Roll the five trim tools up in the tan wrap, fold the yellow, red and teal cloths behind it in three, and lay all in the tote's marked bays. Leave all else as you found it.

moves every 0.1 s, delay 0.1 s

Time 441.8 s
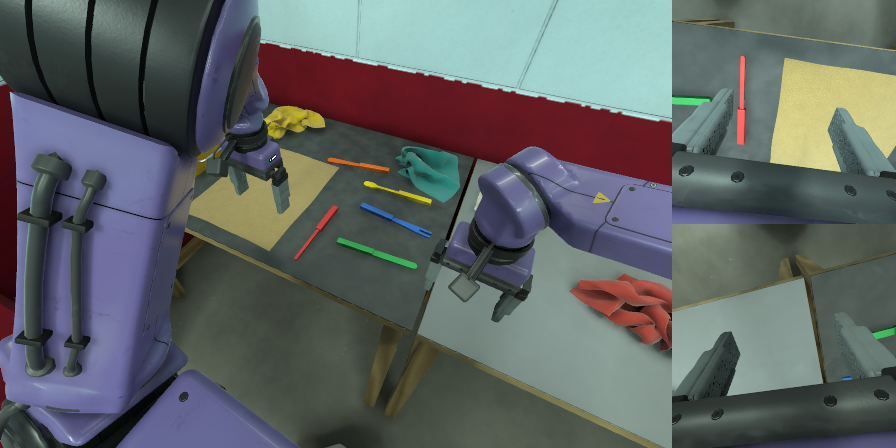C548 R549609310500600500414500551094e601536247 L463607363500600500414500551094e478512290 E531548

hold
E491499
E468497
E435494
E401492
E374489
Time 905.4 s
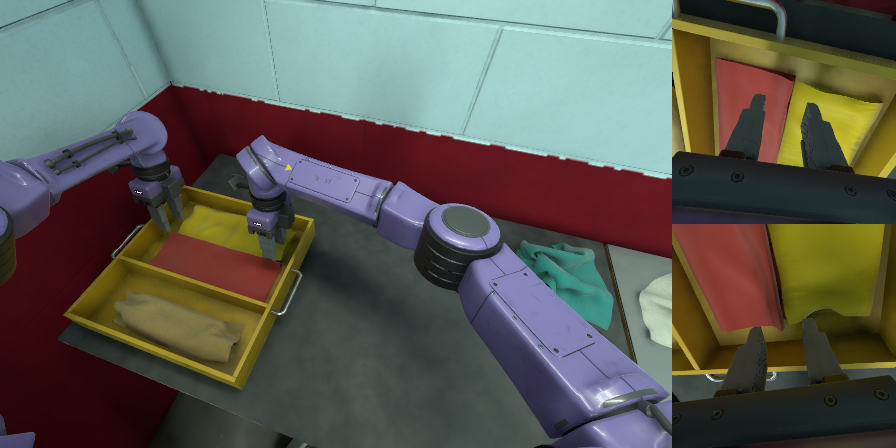C551 R467641345495599486532514594037e539584308 L403641364494598482531519593037e401566294 E497552

R535456481510500496505 L507455485514500495505
R536461480509500497500 L508460484512500495500
R531469482507500497500 L507468486509500496500
R521481488 L504481491
L502491495503500499500
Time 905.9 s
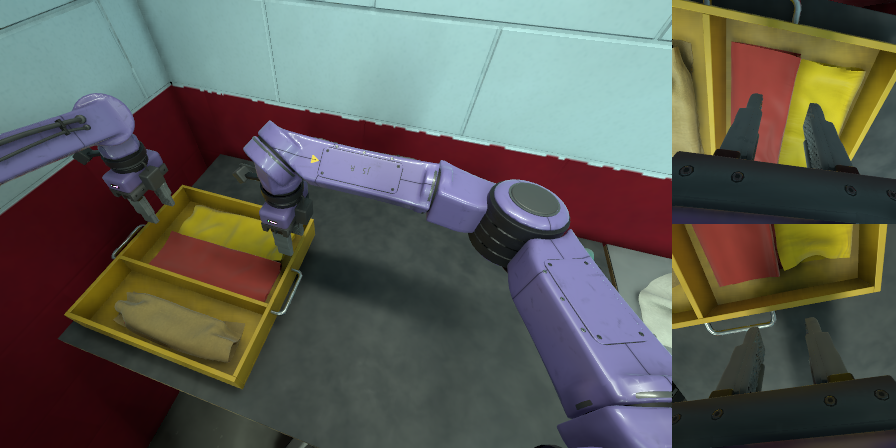C551 R479626339499600500532501595042e557577312 L405626359499600499532502595042e387555281 E497552

R504497498
hold
L500499500
hold
hold
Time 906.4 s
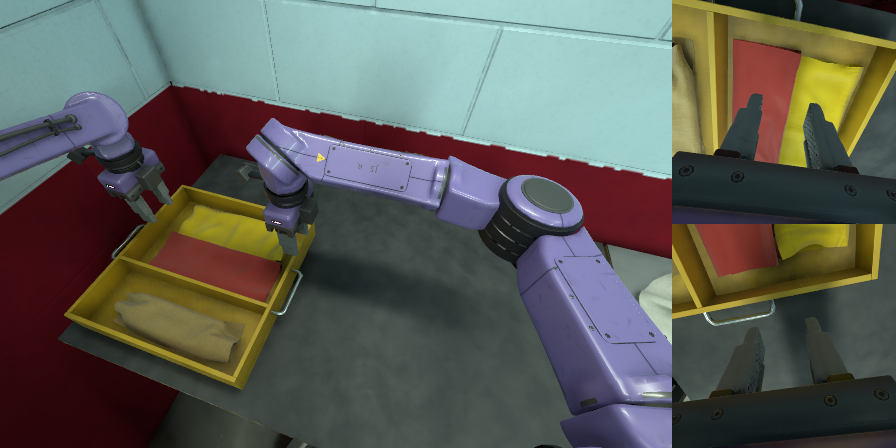C551 R480625338500600500532500595042e560575312 L405625358500600500532500595042e386554278 E497552

hold
B500500496
B500500484
B500500467
R503500501 L503500501 B500500450
B500500438
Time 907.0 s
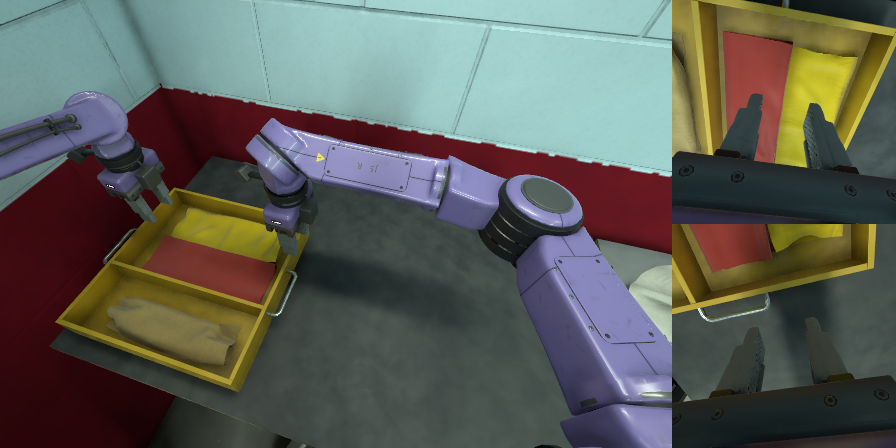C551 R481625338501600500532500595042e562575312 L406625358500600500532500595042e387554280 E497552

B500500431
L502499501 B500500429
B500500433
B500500440
L499500499 B500500453
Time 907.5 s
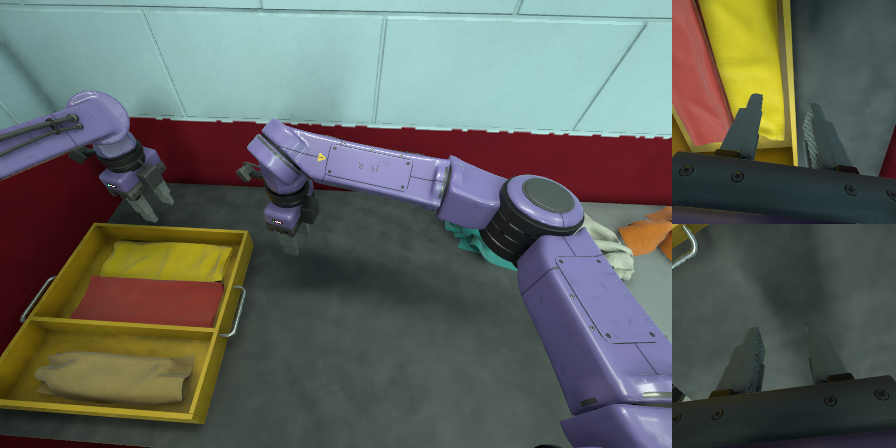C551 R481625338500600500532500595042e560575312 L406625358500600500532500595042e386554278 E497552

B500500468
B500500485
R497499499 L497500498
hold
hold
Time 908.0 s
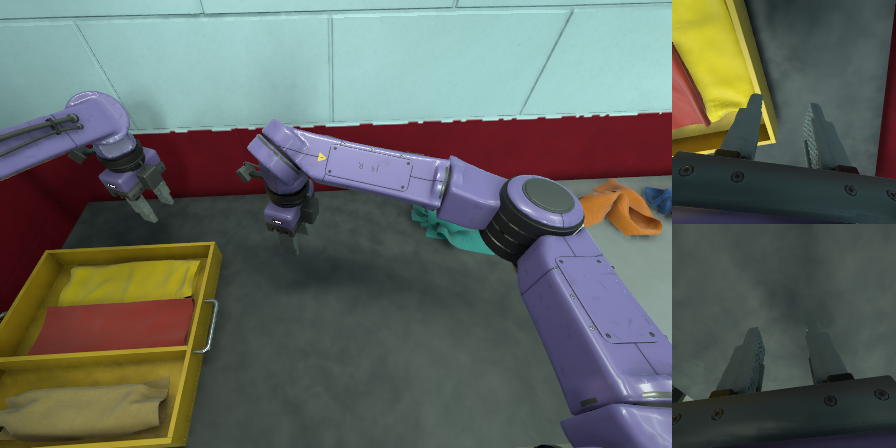C551 R481625338500600500532500595042e560575312 L406625358499600500532500595042e385554278 E497552

hold
R501500500
hold
hold
R504500501500502500500 L502499499501501500500
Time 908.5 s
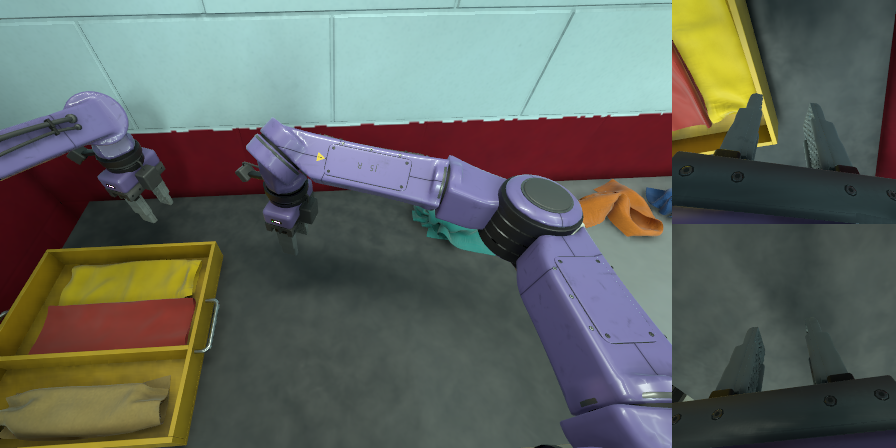C551 R480625338500600500532500595042e560575312 L405625358500600500532500595042e385554278 E497552

R510500502500504500500 L505499499501502500500
R521500504500508500500 L509498498502504499500
R531500506500511500503 L514497497503506499500
R541500508500515500500 L518496495505509499500
R550500510500518500500 L522496494506511499500
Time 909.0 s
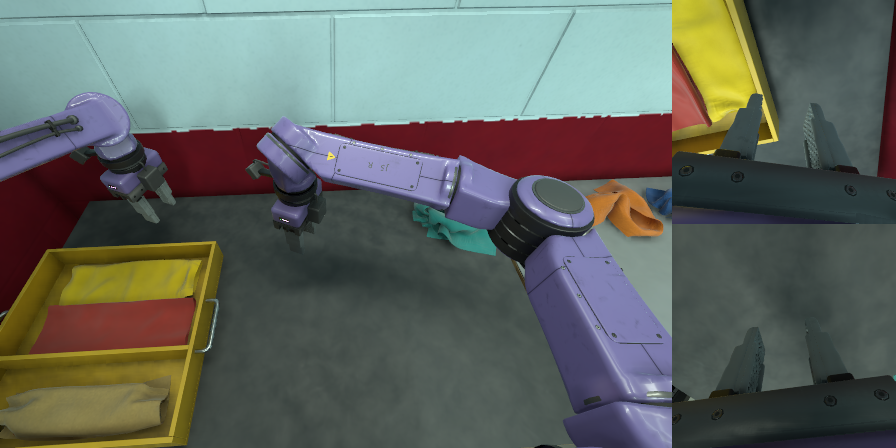C551 R485625339500600500538500592045e565575312 L408624358500600502535498594042e385553277 E497552

R557500512500521500500 L526495493507512499500
R563500513500523500500 L529494493508513499500
R567500513500525500500 L532493492508514499500
R569499513500526500500e551505482 L533494492508515499503
R569499513500526500500e548505480 L533494492508515499500
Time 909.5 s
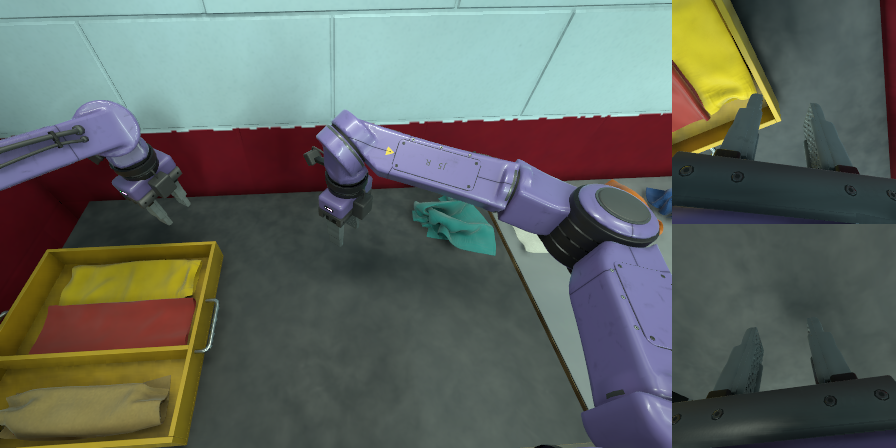C551 R504625343500600500559500581045e583576309 L416623356502599510548490587042e383552274 E497552

R568500512500525499500e545504478 L533494491508515499500
R564500511499523499500 L532494491508515500500
R560501510499522499500 L531495491508515500500
R556501509500521500500 L530495491508514501500
R554503508500520500500 L530495490509514501500e497502497
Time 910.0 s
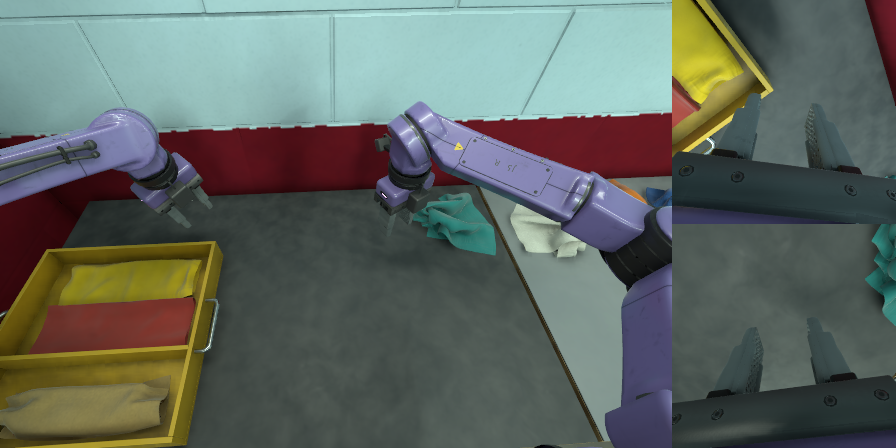C551 R532625349500600500584500554045e601578301 L430620352506598521566480573045e381552272 E497552

R553507507500520500500 L531495489510515502500e498502498
R554511507500521500500 L533495488510517503500e498501498
R555515507500522499500 L535495488511518504500
R556518507500523499500 L537495487511519504500
R556520507500523499500 L538495486512519504500
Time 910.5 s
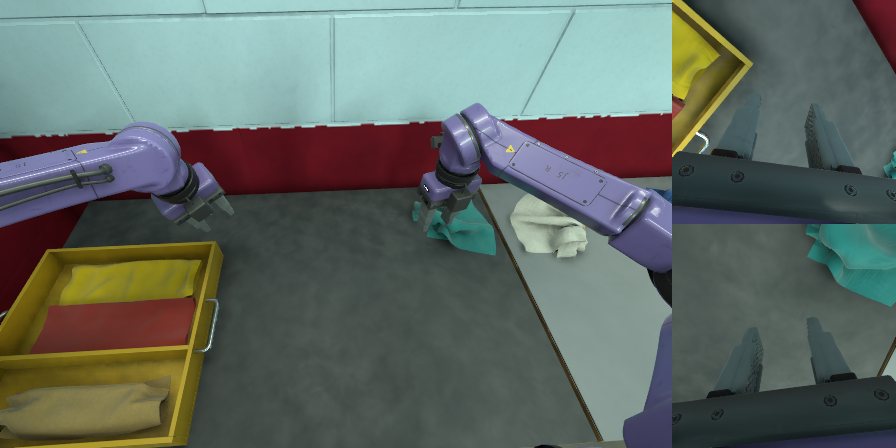C551 R553628352500600500596500529045e612579292 L442618348508594532580475554045e381552271 E497552

R555522507500522500500 L538495486513520504500
R553523506500522500500 L537495486513520504500
R550523506500521500500e513509481 L535495486512519504500e504499505
R547522505500520499500 L533495487511518504500e504500506
R543521505500518499500 L530496488510516504500
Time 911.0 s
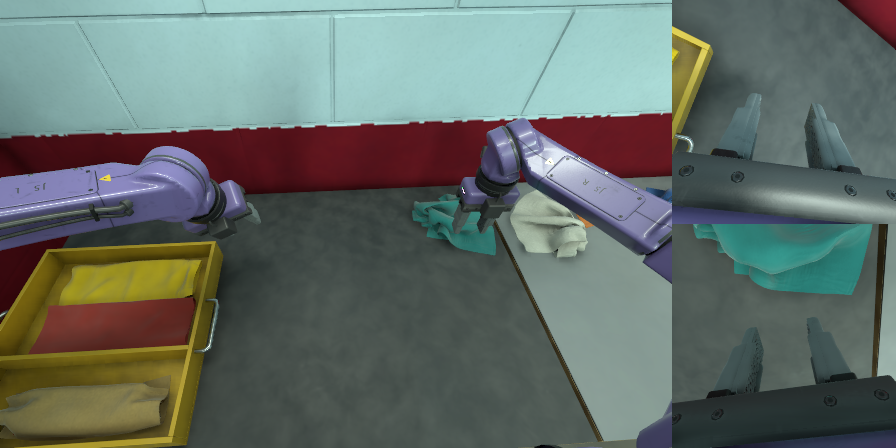C551 R574636355500600500600500499045e619581284 L457616343513589545592473527045e382550272 E497552

R537519504500515500500 L527496489509514503500
R531516503500513500500 L522497490508512503500
R523513502501509500500 L517498492506509502500
R516509502501507499500 L512498495504506501500
R509505501 L507499497
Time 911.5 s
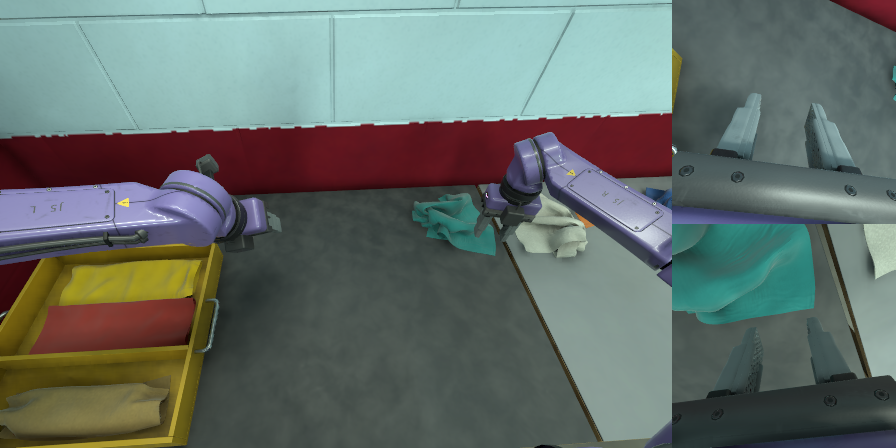C551 R588643357500600500598500478045e621584280 L467615339517583552597476506045e384550274 E497552

L503499499501502500500
L501500500
hold
R500500500
hold
R500502500500500501503
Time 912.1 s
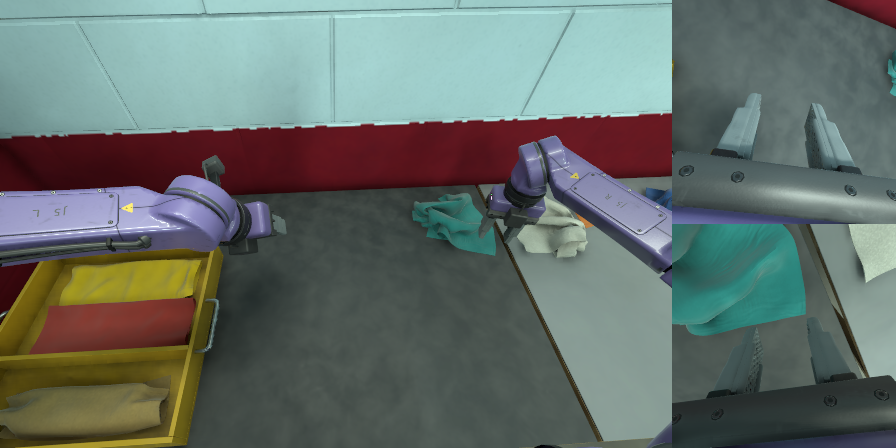C551 R591645357500600500597500475045e622584279 L469615338519582553597476503045e384550275 E497552

R502511500
R503522500500499502500
R505533501500499503500
R505537501501499503500
R504532501
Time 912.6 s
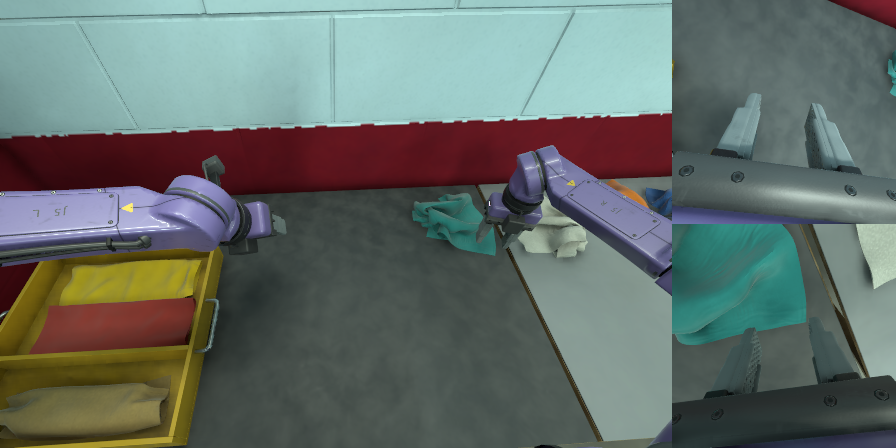C551 R592651357498600500597502476048e622585279 L469615338519582553597476503045e384550275 E497552

R502524500
R501515500
R500509500
hold
hold
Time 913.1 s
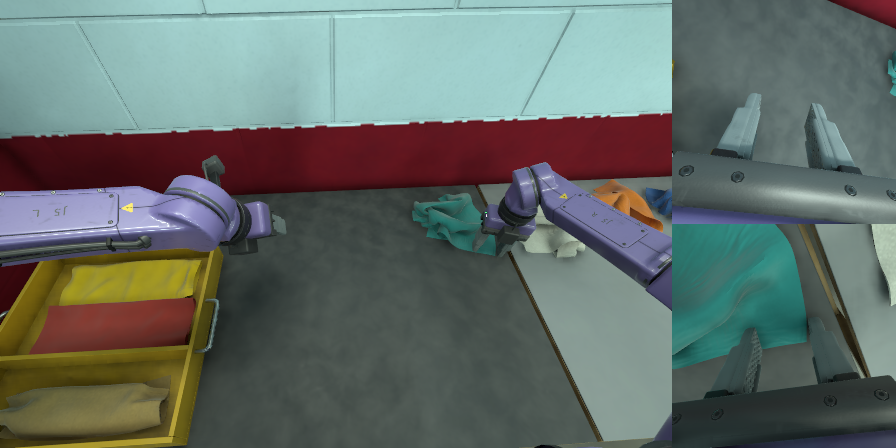C551 R593660357497600501597503476048e621588279 L469615338519582553597476503045e384550275 E497552

hold
R499501500500500500493
R499501500500500501490
R498501500500500501490
R498500500500500501490
R498501501
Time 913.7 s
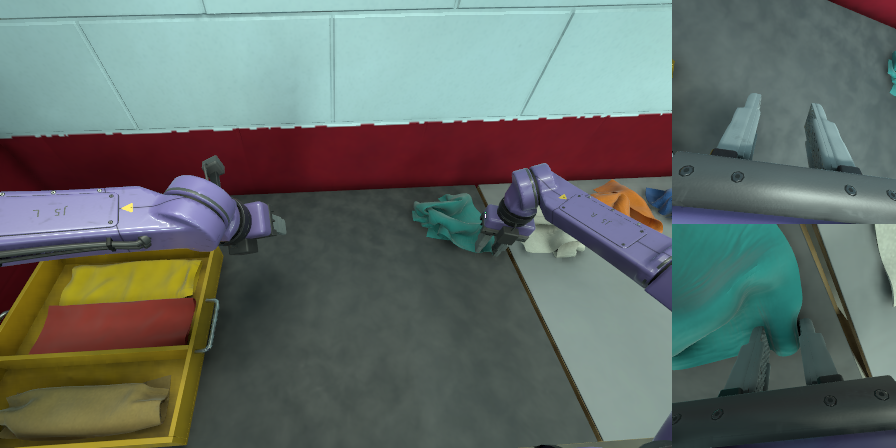C551 R592660357496600501597504476032e621589279 L469615338519582553597476503045e384550275 E497552

R498501501500500500490
R497500501
R498501501500500500491
R497501501
R497501501500500501494
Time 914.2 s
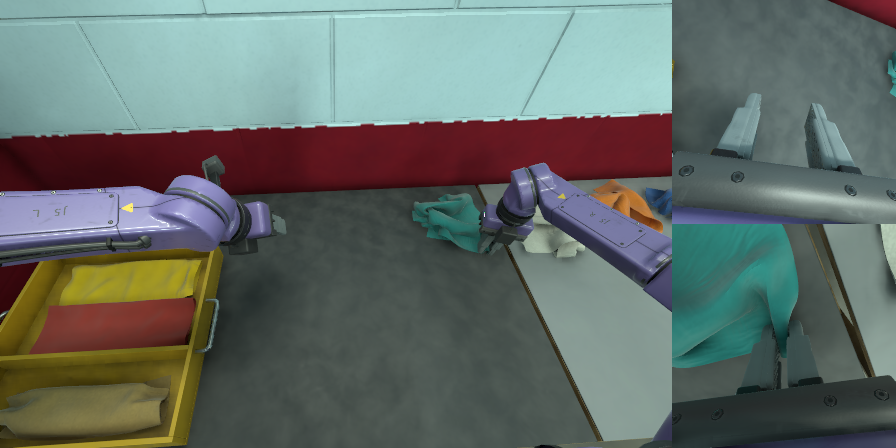C551 R591660358496600501597504476013e621589279 L469615338519582553597476503045e384550275 E497552

R497501500500500501494
R498501500500500501494 L500500500
hold
R500501500500500500500
hold
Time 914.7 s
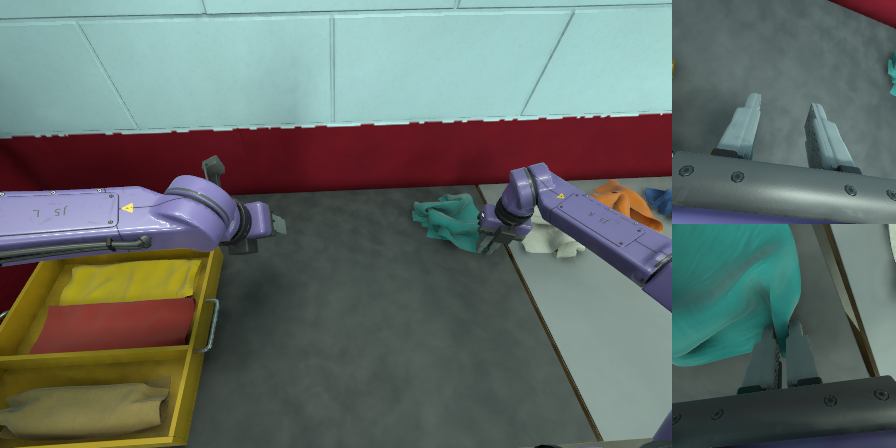C551 R590660358495600501597505476012e621589279 L469615338519582553597476503045e384550275 E497552

hold
R500500500
R500499500
R499498500
hold
R499498500
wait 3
R499494501
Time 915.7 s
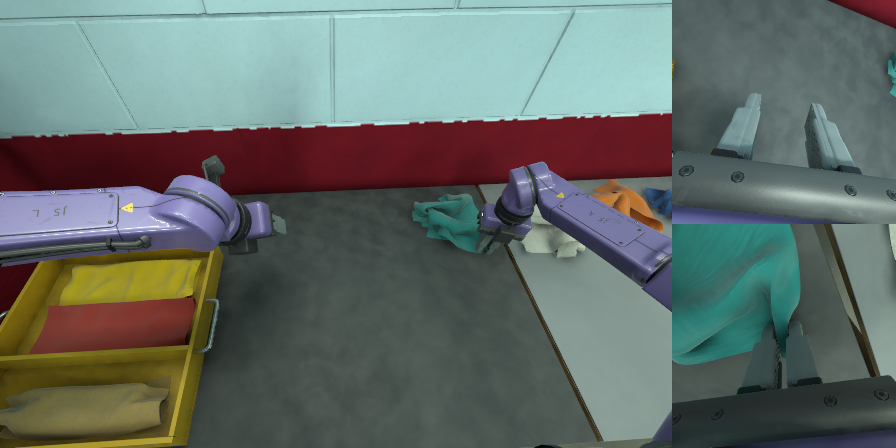C551 R590659358495600501597505476012e621589279 L469615338519582553597476503045e384550275 E497552

R497487501
R494476501
R492467501e501493501
R490461502
R490459502
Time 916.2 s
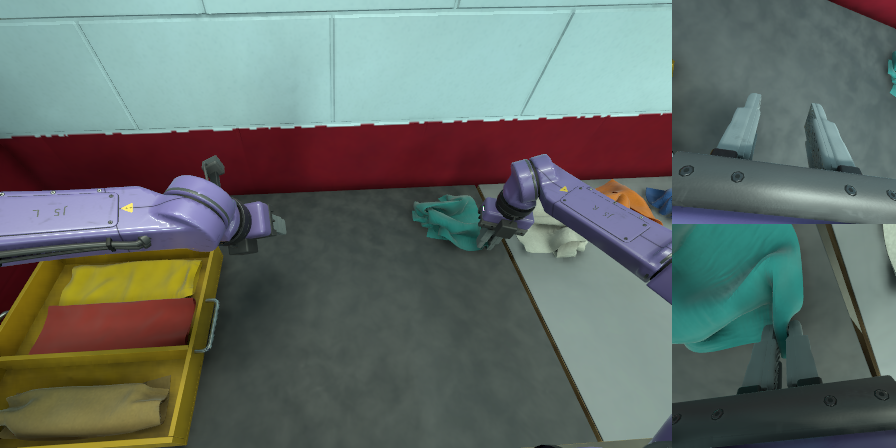C551 R589653358495600501597505476012e621587279 L469615338519582553597476503045e384550275 E497552

R491464502
R493472501
R495483500
hold
R499497500
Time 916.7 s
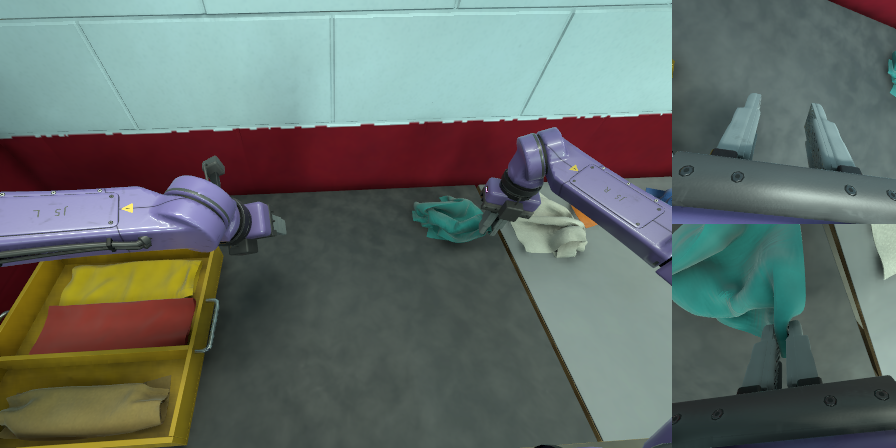C551 R586641359495600501597505476012e621584281 L469615338519582553597476503045e384550275 E497552

hold
hold
hold
R498493501501500500500
R497485502502499500500
R494471503504499500500
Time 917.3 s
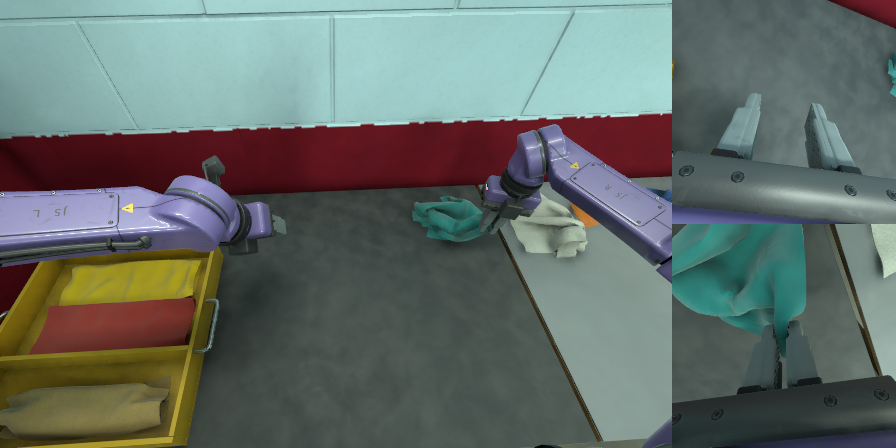C551 R585640359495600501597505476012e621583281 L469615338519582553597476503045e384550275 E497552

R491460504505498500500
R488449505506498500500
R485442506507498500500
R484441507507497500500
R483443506507497501500e496486507
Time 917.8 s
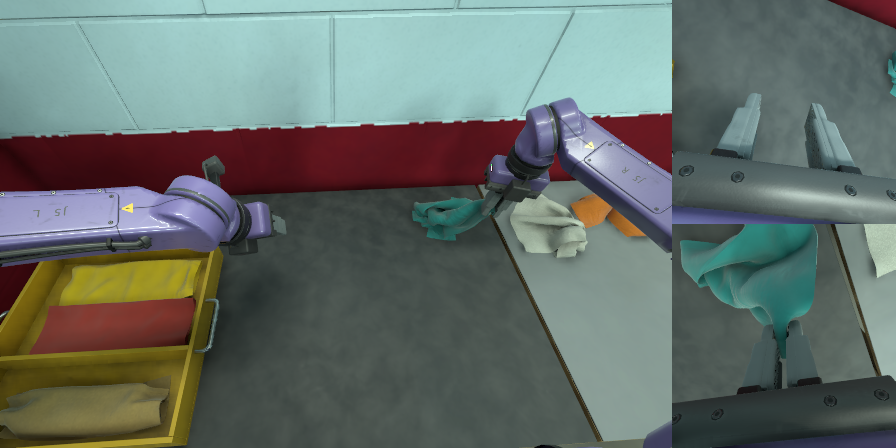C551 R582624360495600508597507478012e621579281 L469615338519582553597476503045e384550275 E497552

R482448506506497501500e494488509 L500500500501501501500
R481452505506497502500 L501499500503503502500
R479455505507497502500 L502499500506506504500
R478456505507497503500 L503499500508508505500
R476457504507497503500 L504499500510511506500
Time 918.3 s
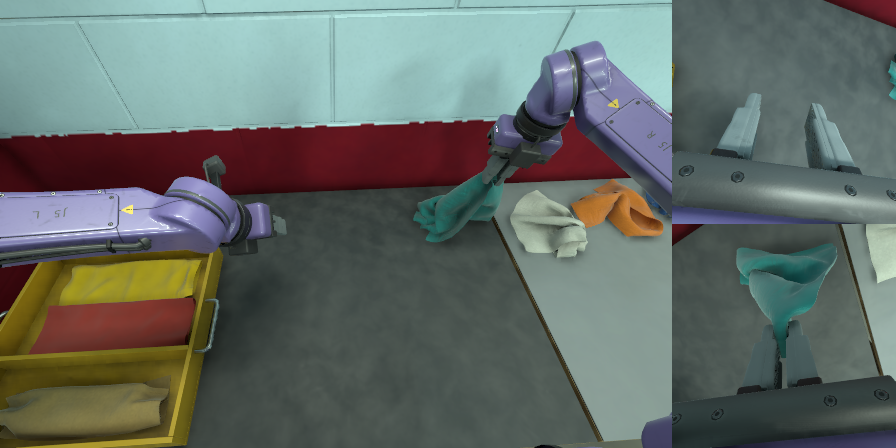C551 R575604363493598516598510483012e619573284 L469615338519582555597478500045e384550275 E497552

R475458504507497504500 L505499500512513507500
R473460504507497505500 L506499501514514507500
R471461504507497505500 L507498500515514507500
R471463504506497506500 L507498500515513507500e496510500
R469465504506497506500 L507498500515512506500
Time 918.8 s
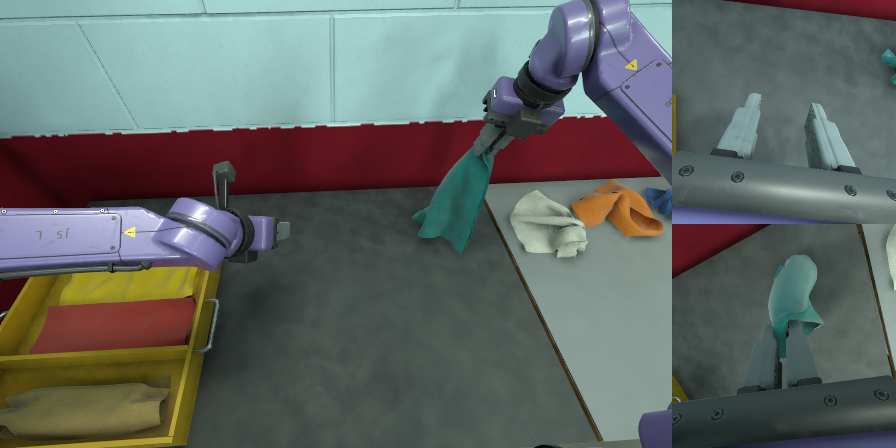C551 R565588364487596525598516488012e616569287 L471614339521574564597488481045e384551275 E497552

R469468503506496506500 L507498500514510505500
R467471502506496505500 L507498500513507503500
R466473502505496506500e486497513 L507498499511504501500
R463475501505496506500e484499515 L507498499509502500500
R458477501505495507500 L507499498509500499500
